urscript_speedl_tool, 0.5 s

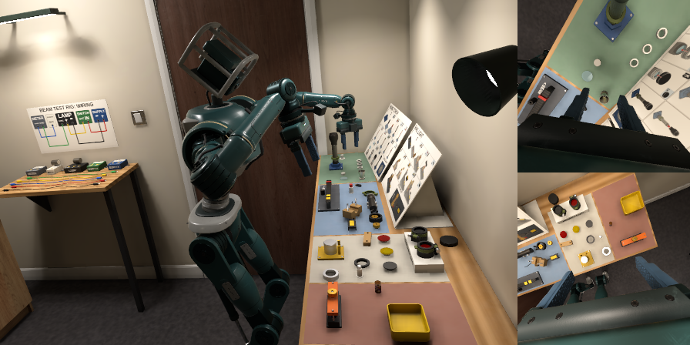R 93 360 1022, 27 96 -9, -31 0 -95, 110. L 356 571 1803, -1 100 0, 96 1 29, 52. Base. Camera 723, -5 34 94, 99 14 0

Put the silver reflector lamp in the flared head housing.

speedl(in_tool([0.000, 0.000, 0.000, 0.00, 0.00, 0.00]), a=5) # right
rq_move(0) # right
speedl(in_tool([-0.102, 0.005, 0.162, -0.01, 0.01, -1.03]), a=5) # left
rq_move(135) # left
set_base([0.000, 0.000, 0.000])
